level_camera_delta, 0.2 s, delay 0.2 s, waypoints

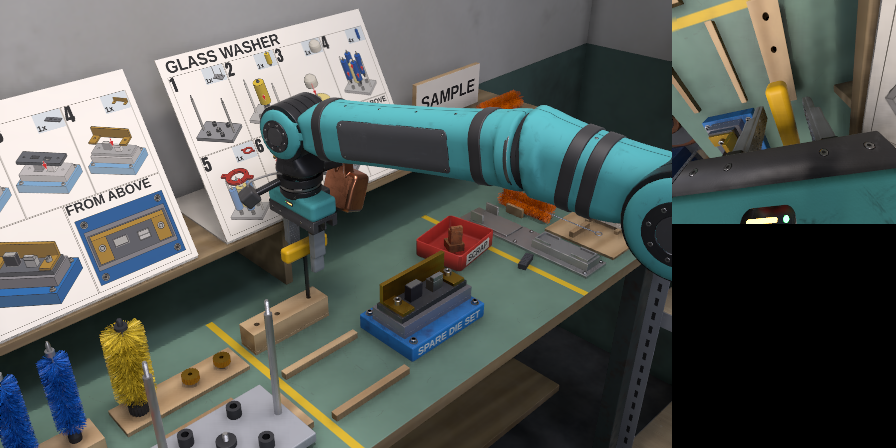R -72 630 989, 0 100 0, -65 0 76, 48. Camera 749, -2 50 87, 100 4 0

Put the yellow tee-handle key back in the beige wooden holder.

R500493500
